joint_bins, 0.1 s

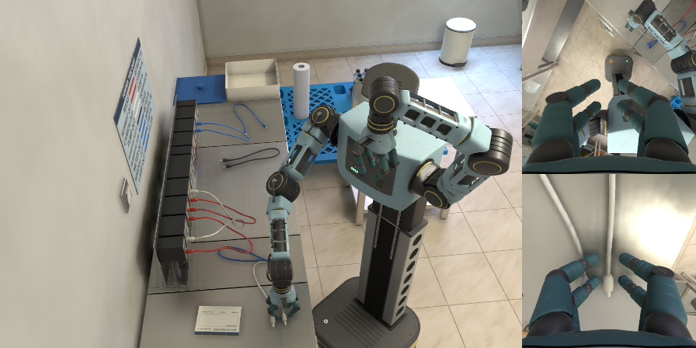R joints 56 0 -76 52 55 -79 -96, 508 4 885, 0 0 -100, -84 55 0, 26, tips 18 -21 131, 19 21 131, -19 21 131, -19 -21 131. L joints 169 30 -119 83 -27 115 -40, 316 158 1500, 0 0 -100, 0 -100 0, 22, tips 19 19 131, 19 -19 131, -19 -19 131, -19 19 132. Torso joints 838. Base. Camera 1101 699 2325, -46 -59 -67, -76 65 -6

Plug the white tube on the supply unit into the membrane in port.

128 128 128 127 128 128 128 60 128 128 128 128 128 128 128 128 128 128 128 128 128 128 128 128 128 128 128 50 128 128 128 128 128 128 128 128 128 128 128 128 128 128 128 128
